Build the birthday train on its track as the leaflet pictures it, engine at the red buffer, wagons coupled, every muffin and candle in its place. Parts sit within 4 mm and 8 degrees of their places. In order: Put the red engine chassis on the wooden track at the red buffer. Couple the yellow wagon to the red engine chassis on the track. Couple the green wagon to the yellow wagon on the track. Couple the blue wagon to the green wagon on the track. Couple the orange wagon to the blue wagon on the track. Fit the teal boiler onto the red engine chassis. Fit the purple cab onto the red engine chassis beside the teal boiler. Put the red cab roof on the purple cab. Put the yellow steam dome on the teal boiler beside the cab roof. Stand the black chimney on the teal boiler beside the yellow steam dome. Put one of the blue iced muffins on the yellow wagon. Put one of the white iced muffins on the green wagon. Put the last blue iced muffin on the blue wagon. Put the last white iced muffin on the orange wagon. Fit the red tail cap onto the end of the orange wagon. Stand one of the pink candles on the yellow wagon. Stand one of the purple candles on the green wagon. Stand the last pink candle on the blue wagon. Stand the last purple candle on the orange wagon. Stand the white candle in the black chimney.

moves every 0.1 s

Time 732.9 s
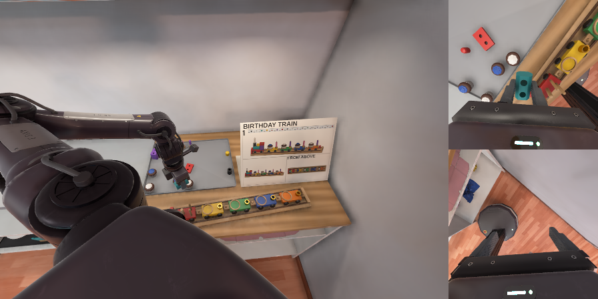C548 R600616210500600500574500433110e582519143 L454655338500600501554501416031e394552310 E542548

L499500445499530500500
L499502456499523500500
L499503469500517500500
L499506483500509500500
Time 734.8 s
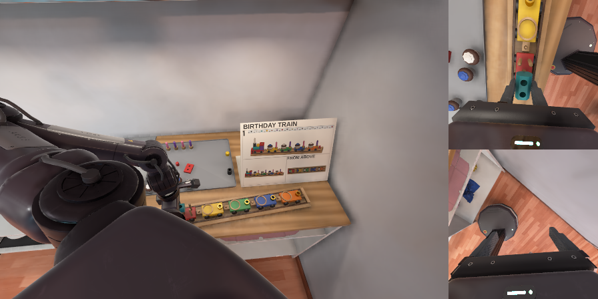C548 R600617210500600500574500433110e582519144 L454661317500600501516501401031e392550306 E542548

L500505499
L499505499
L499505499
L500504499
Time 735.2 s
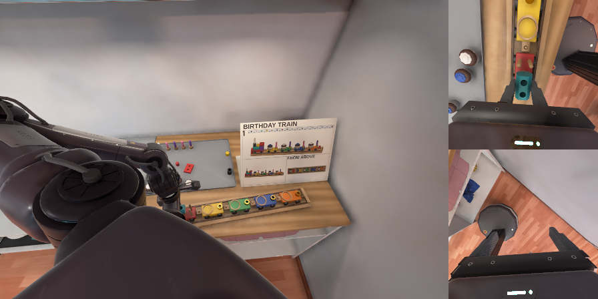C548 R600617210500600500574500433110e582519144 L453663317500600500516500401031e393550308 E542548

L500504499
L500505500
L499505499
L499505499
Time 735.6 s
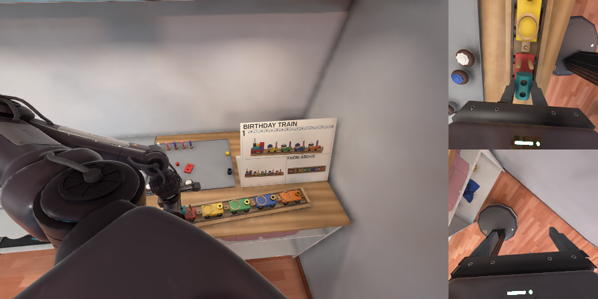C548 R600617210500600500574500433110e582519144 L453665317500600500516500401031e394551310 E542548

L500505500
L500505499
L499505499
L499505499
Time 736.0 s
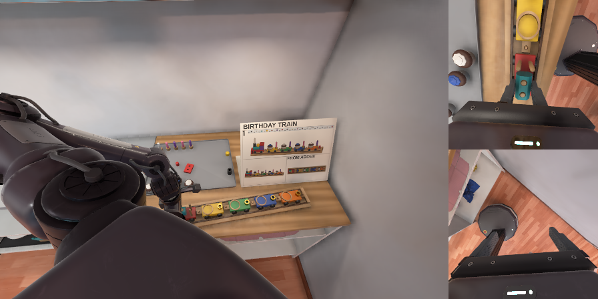C548 R600617210500600500574500433110e582519144 L453668317500600501516501401031e395551311 E542548

L500504499
L500504499
L500505500
hold
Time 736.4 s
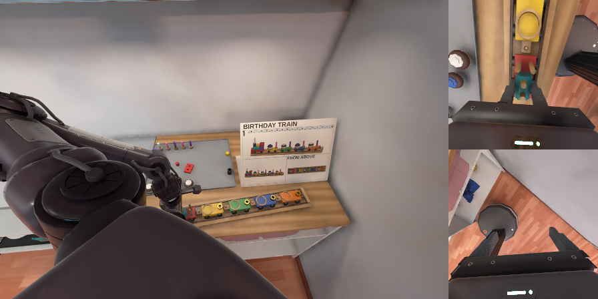C548 R600617210500600500574500433110e582519144 L454670317500600501516501401031e396552313 E542548

hold
hold
L499499499500500500513
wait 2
L500500499
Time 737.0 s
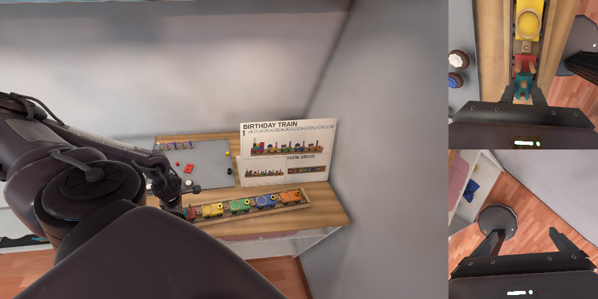C548 R600617210500600500574500433110e582519144 L453670317500600500516500401031e396552313 E542548

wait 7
L499500500
hold
hold
hold
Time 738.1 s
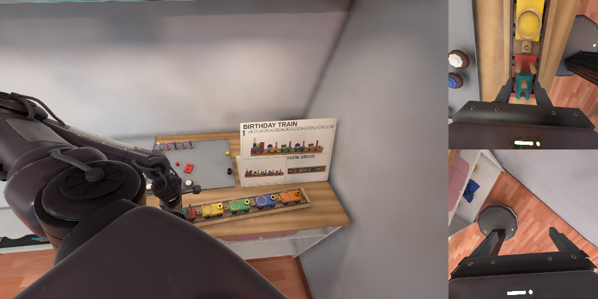C548 R600617210500600500574500433110e582519144 L453671317500600500516500401044e396552313 E542548

L499493499
L499485499e492498487
L500477499
L499474499
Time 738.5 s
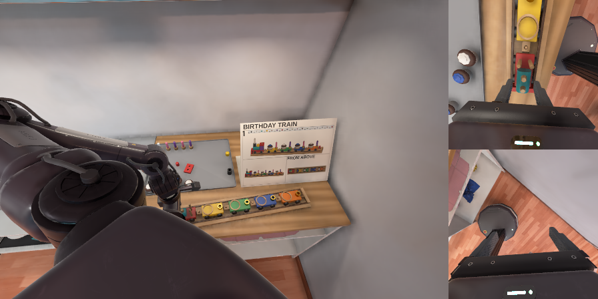C548 R600617210500600500574500433110e582519143 L453665317500600500516500401044e393551308 E542548

L497481502
L495491508500501500504
L490497518500502500500
L483500529500503500500
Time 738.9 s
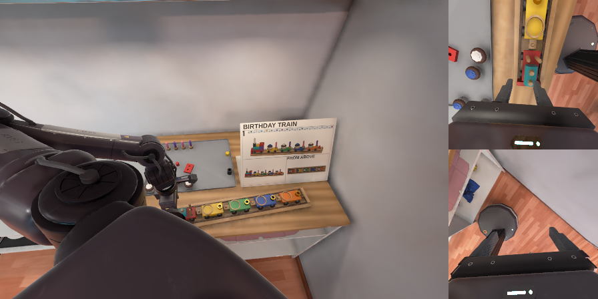C548 R600617210500600500574500433110e582519144 L450660323500600500514500401044e391549304 E542548

L475500541500505500500e498501495
L470500550500506500500e499502498
L468499554500505500500e502503505
L468499555500506500500e505503511
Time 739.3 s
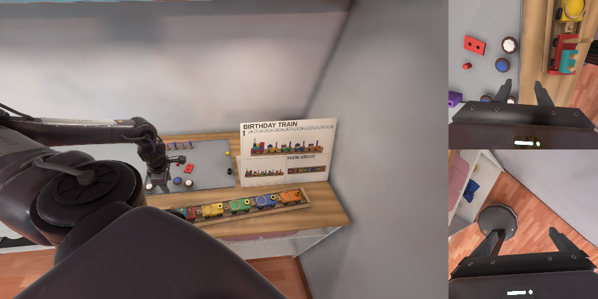C548 R600617210500600500574500433110e582519144 L437660346500600500506500400048e391550303 E542548

L468500556500506500500e508504517
L467500555500506500500e510505519
L468499556501506500500
L467499555501506500500
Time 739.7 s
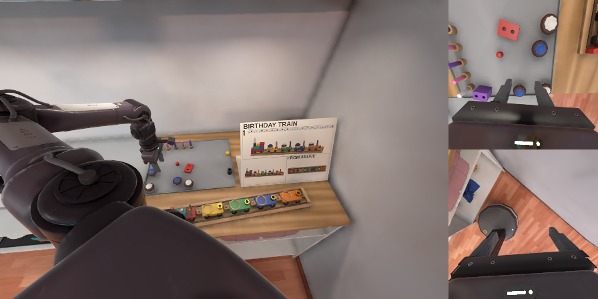C548 R600616210500600500574500433110e582519143 L423659370501600499496499400048e395551312 E542548

L467499555501506501500
L468500554501505501500
L473501547501505500500
L477504538501504501500
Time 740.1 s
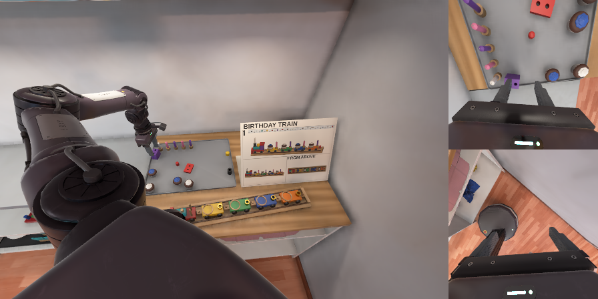C548 R600616210500600500574500433110e582519143 L410660392501600499488500401048e406556325 E542548

L484512526501503501500
L490519515
L495517506
L498512500
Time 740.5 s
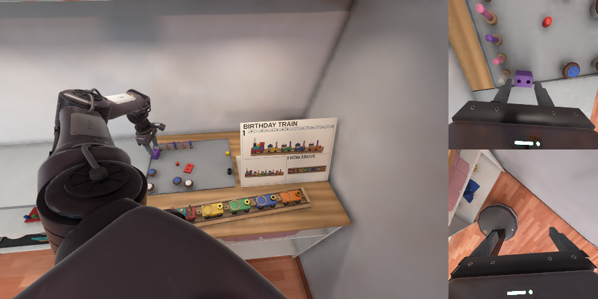C548 R600616209500600500574500433110e582518143 L407667399501600500486500401048e416562333 E542548

L499506498
hold
hold
hold
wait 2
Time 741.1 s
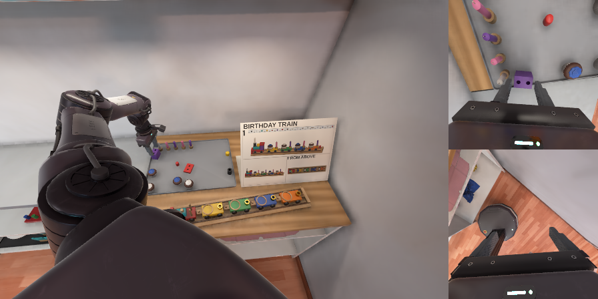C548 R600616209500600500574500433110e582519143 L406669399500600500486500401048e416563333 E542548

L501498499
hold
L501498499
hold
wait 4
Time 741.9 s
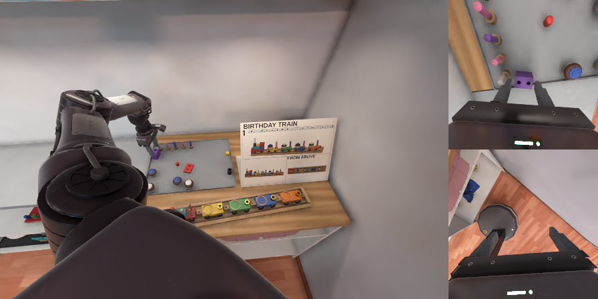C548 R600616209500600500574500433110e582519143 L407668399500600500486500401048e416562333 E542548

L499502498
L498506498
L498511499
L499514499e510505507
